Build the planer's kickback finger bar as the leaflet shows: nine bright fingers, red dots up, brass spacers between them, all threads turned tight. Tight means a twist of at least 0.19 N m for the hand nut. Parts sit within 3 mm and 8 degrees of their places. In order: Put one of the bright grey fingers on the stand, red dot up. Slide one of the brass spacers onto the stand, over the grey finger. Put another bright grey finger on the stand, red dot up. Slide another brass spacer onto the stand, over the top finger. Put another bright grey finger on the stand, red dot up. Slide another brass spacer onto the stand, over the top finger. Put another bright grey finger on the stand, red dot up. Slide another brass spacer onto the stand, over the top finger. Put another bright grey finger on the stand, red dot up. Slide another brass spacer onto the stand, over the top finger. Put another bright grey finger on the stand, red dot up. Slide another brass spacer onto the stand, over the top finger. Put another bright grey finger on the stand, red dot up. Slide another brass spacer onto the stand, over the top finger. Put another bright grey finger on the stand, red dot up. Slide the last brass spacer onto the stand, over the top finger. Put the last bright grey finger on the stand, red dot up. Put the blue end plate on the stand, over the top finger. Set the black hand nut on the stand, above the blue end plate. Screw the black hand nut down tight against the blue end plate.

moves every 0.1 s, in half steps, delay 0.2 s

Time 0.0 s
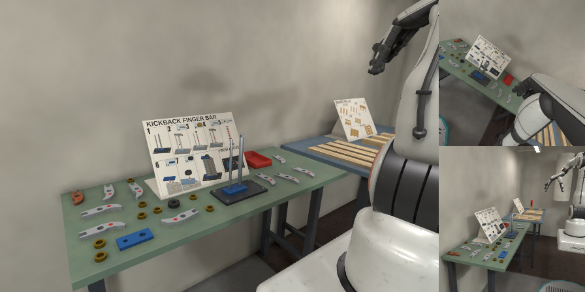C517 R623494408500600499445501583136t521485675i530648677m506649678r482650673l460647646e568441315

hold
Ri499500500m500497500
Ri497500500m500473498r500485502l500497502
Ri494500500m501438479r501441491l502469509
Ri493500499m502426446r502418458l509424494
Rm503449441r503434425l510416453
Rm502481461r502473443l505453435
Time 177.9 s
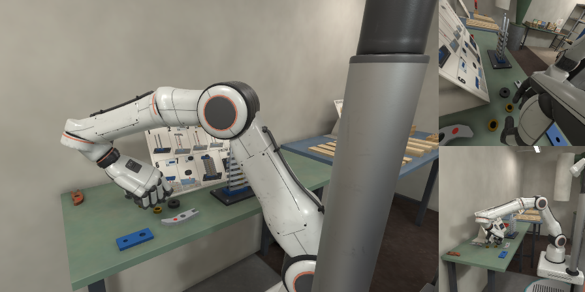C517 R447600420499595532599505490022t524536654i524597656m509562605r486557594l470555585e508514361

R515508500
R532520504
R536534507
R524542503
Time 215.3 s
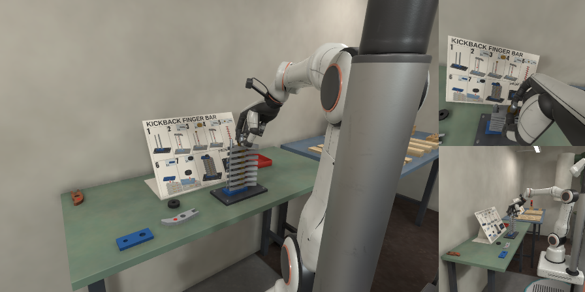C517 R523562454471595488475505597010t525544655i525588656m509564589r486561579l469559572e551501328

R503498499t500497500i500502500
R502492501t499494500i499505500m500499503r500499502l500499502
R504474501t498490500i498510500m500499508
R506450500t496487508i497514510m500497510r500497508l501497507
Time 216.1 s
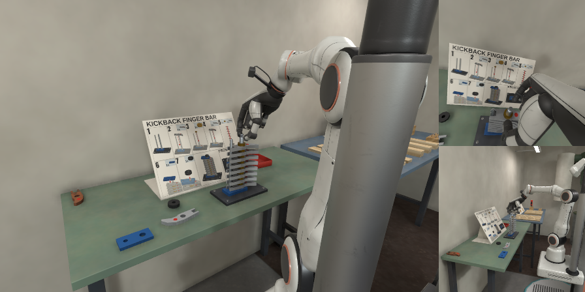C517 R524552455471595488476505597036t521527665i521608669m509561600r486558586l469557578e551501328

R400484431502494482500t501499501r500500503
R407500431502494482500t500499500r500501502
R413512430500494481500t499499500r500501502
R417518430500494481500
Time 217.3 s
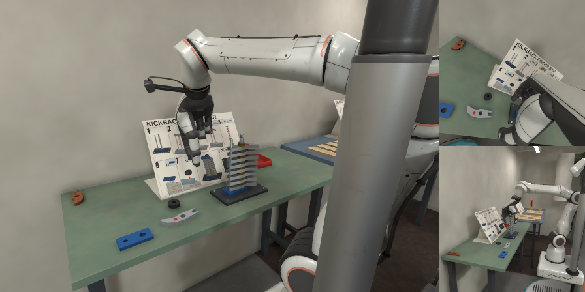C517 R483560411516598492470512595052t521516677i521617678m508562605r486557593l470555584e573504329

R509606465499496491500
R506586481497498495500
R504556493
R503530499
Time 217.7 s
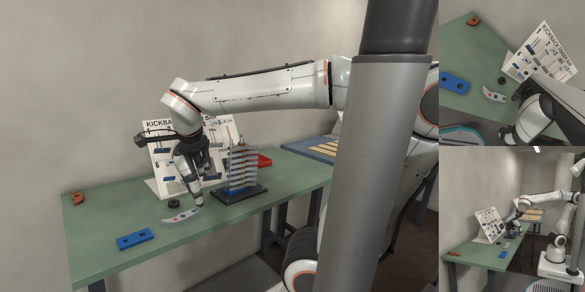C517 R486584399527596494468515594052t521516677i521617678m508562605r486557593l470555584e578505332

hold
hold
hold
hold
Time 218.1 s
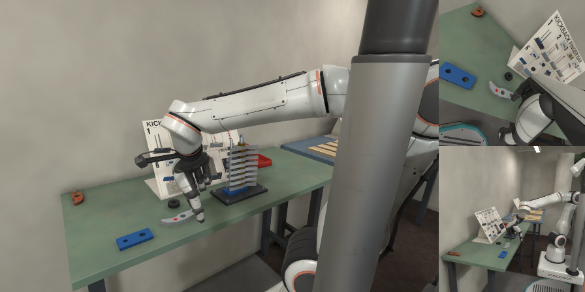C517 R487592398528596493468516593052t521516677i521617678m508562605r486557593l470555584e577504332

hold
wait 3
R482514503
R463530503
R463540503
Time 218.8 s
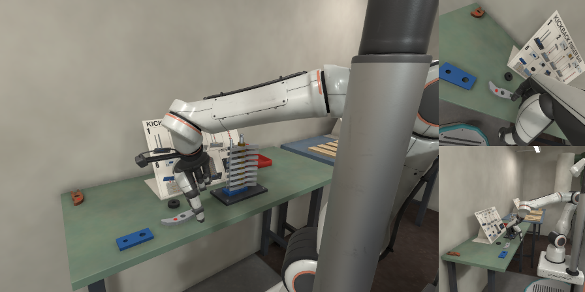C517 R486592398528596493468516593052t521516677i521617678m508562605r486557593l470555584e577504332

R477538501
R487530500
R494522500
R482516496
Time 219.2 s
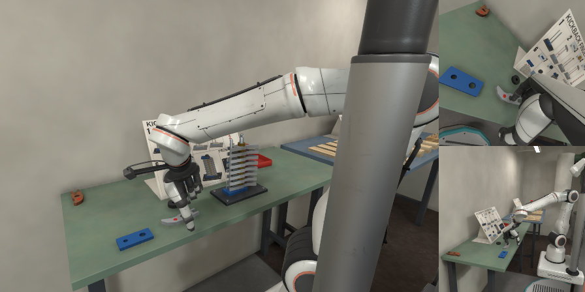C517 R480600399529596493468516593051t521516677i521616678m508562605r486557593l470555584e569502337

R465514491i501503501
R451506491i501503500
R446506491i502503500
R444506491i502503500
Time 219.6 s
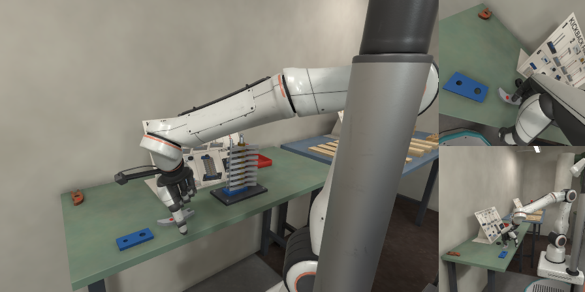C517 R474602398528596495468514594051t521516677i520615678m508562605r486557593l470555584e564501339

R446506491i503503501
R448506492i503503501
R456506492i503503501
R475506494
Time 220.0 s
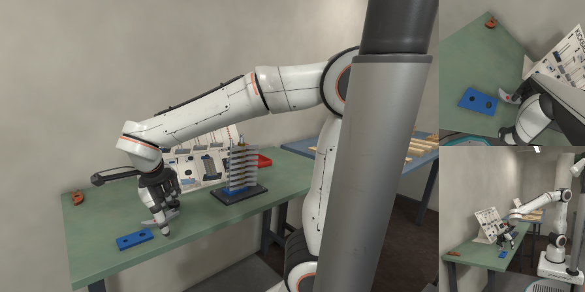C517 R462602396528596495468514594052t521516677i520617678m508562605r486557593l470555584e554500343

hold
hold
hold
R503486499t501504499i501501500
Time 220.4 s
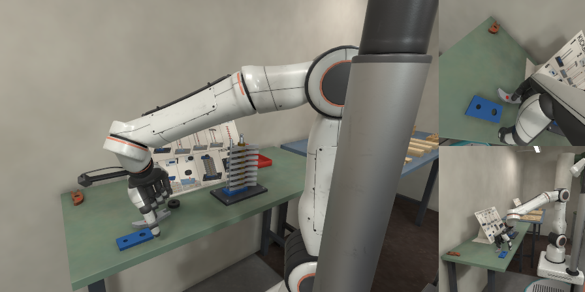C517 R457602396528596495468514594052t521516677i521618678m508562605r486557593l470555584e549500344

R503466499496502501500t501509493i500501500
R501444504497518503500t501512484i499501500
R499438508498538508500t500508485
R498456512500560513500t500502492
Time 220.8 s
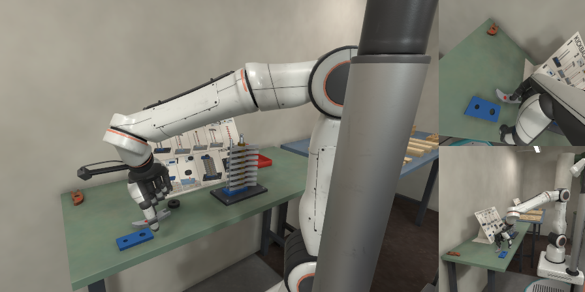C517 R457597395527596493470515594045t522524672i522619678m508562605r486557593l470555584e550500344

R498482514501574515500t501505493
R497496516503582516500t502509493i501495500m500500499r500500499
R497496516506584514500t501503496i500499500m500500501r500500501
R495496515510584514500i500495500r500500501
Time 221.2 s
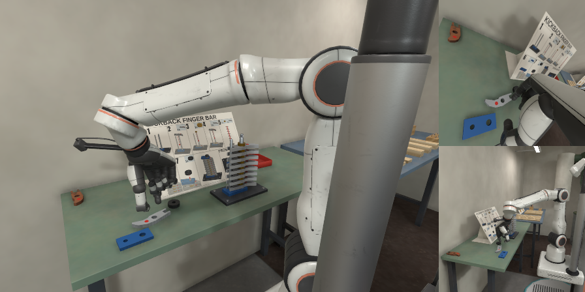C517 R455589397511598485515513598037t523532657i521620678m508562605r486557593l470555584e547500345

R493496515513584512500i499491490
R494498513514582509500i500489486
R496498513515582507500i502489481
R493498515515584505500t499501501i501496500m500500499r500500499
